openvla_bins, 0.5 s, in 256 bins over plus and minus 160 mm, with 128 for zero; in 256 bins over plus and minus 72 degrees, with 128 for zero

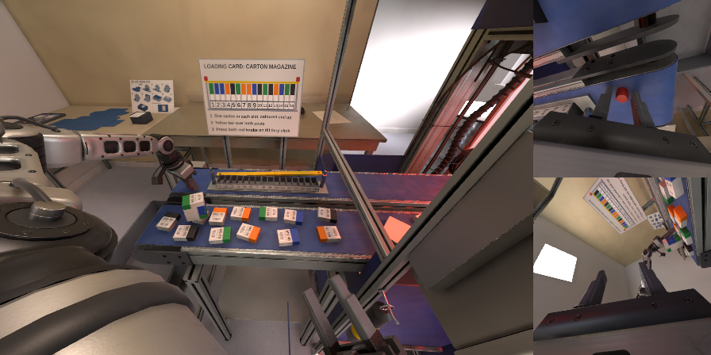R 90 182 283, -41 -74 53, -47 67 58, 57. L -295 31 700, 14 63 76, -84 -33 43, 33. Base. Head 36 38. Camera 1372, 0 -79 -61

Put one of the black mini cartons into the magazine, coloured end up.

128 128 128 128 128 128 132 127 110 112 128 128 128 81 128 128 128 128 128
